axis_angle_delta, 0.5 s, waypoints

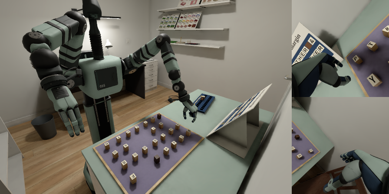R 483 -292 303, 0 0 -100, 100 0 0, 81, tips 13 -10 103, 18 89 104, 3 90 105, -11 90 102. L 569 268 86, 0 1 -100, -99 -11 0, 20, tips 13 -16 104, 13 -62 105, 6 -36 62, -8 -34 55. Base. Camera 885 -354 561, -67 59 -45, 67 74 -1

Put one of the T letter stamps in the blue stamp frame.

right position: 0.0 -0.1 0.0; rotation: 0.79 -0.61 0.10 0.1
left position: 3.2 -11.0 -0.1; rotation: 0.04 -0.15 -0.99 1.3; gripper: 2.1; thumb: 0.0 0.0 0.0; middle: 0.0 0.0 0.0; ring: 0.0 0.0 0.0
base: 0.0 0.0 0.0
